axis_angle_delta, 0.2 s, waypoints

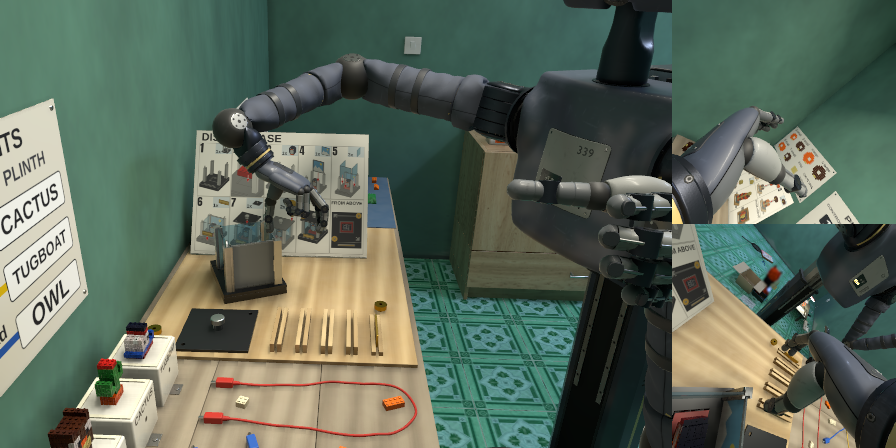R 464 -322 172, 0 15 -99, -90 43 6, 83, tips 15 -2 124, 24 96 125, 6 96 125, -10 41 66, -22 39 59. L 516 364 481, 95 -28 14, -25 -95 -21, 96, tips 15 12 123, 21 -106 124, 4 -106 125, -13 -107 122, -28 -104 102. Base. Camera 792 610 608, -37 -84 -40, -92 40 3

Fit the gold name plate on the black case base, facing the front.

right position: -1.6 3.1 -1.4; rotation: -0.24 0.05 0.97 16.0; gripper: 8.3; thumb: 0.0 0.0 0.0; index: 0.0 0.0 0.0; middle: 0.0 0.0 0.0; ring: 0.0 0.0 -0.1; little: 0.1 0.0 -0.1
base: 0.0 0.0 0.0
